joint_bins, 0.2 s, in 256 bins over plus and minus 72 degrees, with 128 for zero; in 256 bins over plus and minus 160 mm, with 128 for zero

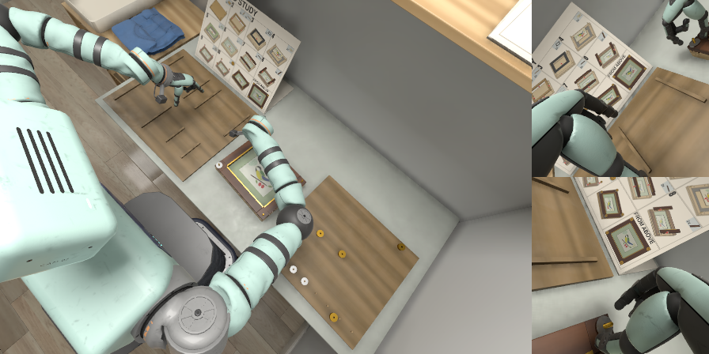R joints 72 19 -67 75 61 -70 65, 562 67 59, 0 0 -100, 87 48 0, 20, tips 13 16 104, 13 62 105, 6 36 62. L joints 80 94 -86 130 69 -54 77, 449 289 159, 0 0 -100, -98 18 0, 60, tips 13 10 103, 13 -89 104, 5 -36 62. Torso joints 250. Base. Camera 183 -228 871, 31 18 -93, 68 -73 8

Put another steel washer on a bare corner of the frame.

128 135 130 139 133 124 127 61 128 129 128 128 127 128 128 128 128 128 128 128 128 128 128 128 191 128 128 128 128 128 128 128 128 128 128 128 128 128
